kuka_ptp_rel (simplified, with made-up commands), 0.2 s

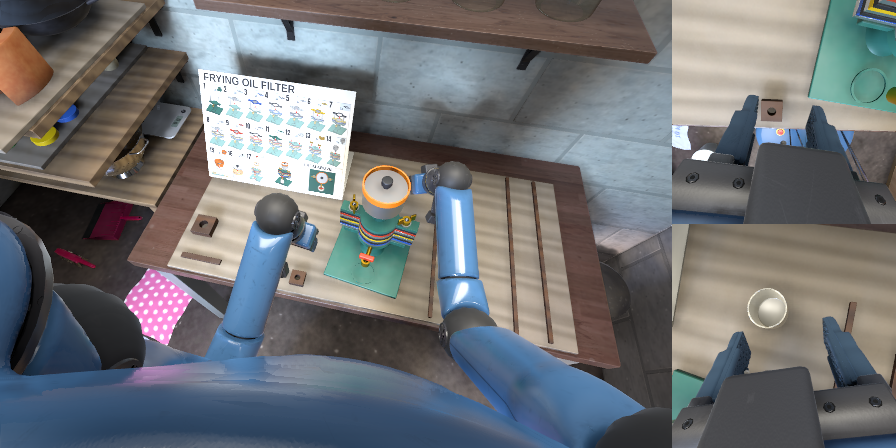R joints -8 20 81 6 -69 -11, 672 -111 904, 52 18 -83, 32 -95 0, 74. L joints -10 -7 129 0 -107 1, 415 161 944, 25 -4 -97, -15 -99 0, 50. Torso joints 725. Base. Camera 95 13 1633, 48 10 -87, 19 -98 0

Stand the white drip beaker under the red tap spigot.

R: PTP_REL {A1 -0.35, A2 3.44, A3 -9.26, A4 4.26, A5 5.39, A6 -8.17}
L: PTP_REL {A1 -0.08, A2 -0.05, A3 0.10, A4 -0.04, A5 -0.02, A6 0.06}
